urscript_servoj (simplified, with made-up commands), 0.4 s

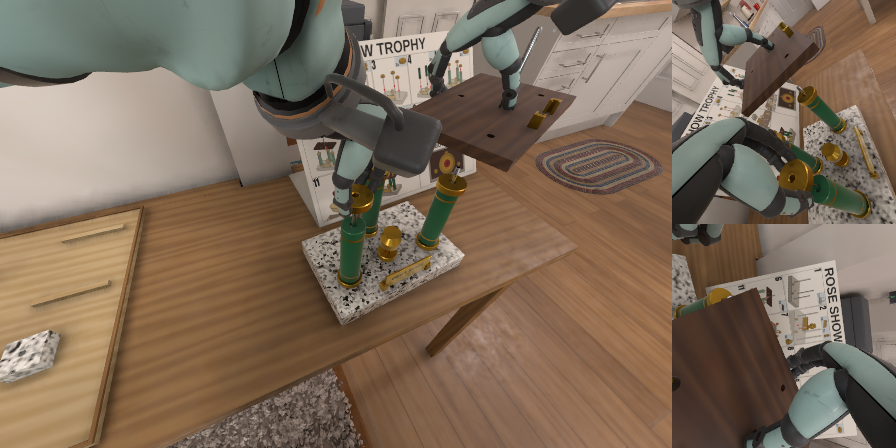R joints 127 65 -60 93 119 -113 41, 640 -169 250, 18 -41 -89, 73 67 -16, 72, tips 13 -2 104, 20 83 105, 5 83 105. L joints 135 53 -69 113 113 -94 89, 517 -24 202, 3 0 -100, -84 54 -2, 30, tips 13 -14 105, 20 -56 105, 4 -57 105. Torso joints 45. Base. Head 0 21. Camera 319 -1 369, 68 0 -74, 0 -100 0
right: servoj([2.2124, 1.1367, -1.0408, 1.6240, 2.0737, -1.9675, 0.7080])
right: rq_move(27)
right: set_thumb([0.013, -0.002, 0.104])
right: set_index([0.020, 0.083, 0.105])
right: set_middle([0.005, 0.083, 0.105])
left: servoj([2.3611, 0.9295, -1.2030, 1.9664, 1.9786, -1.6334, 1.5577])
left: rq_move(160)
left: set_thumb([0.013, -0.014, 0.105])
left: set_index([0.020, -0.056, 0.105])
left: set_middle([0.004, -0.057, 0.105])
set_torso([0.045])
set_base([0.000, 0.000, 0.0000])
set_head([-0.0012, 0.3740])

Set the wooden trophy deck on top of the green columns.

right: servoj([2.2146, 1.1354, -1.0419, 1.6219, 2.0762, -1.9703, 0.7086])
right: rq_move(73)
right: set_thumb([0.013, 0.012, 0.105])
right: set_index([0.019, 0.074, 0.106])
right: set_middle([0.005, 0.076, 0.105])
left: servoj([2.3439, 0.9294, -1.2098, 1.9860, 1.9526, -1.6217, 1.5686])
left: rq_move(208)
left: set_thumb([0.013, -0.024, 0.104])
left: set_index([0.019, -0.052, 0.104])
left: set_middle([0.004, -0.051, 0.104])
set_base([0.000, 0.000, 0.0001])
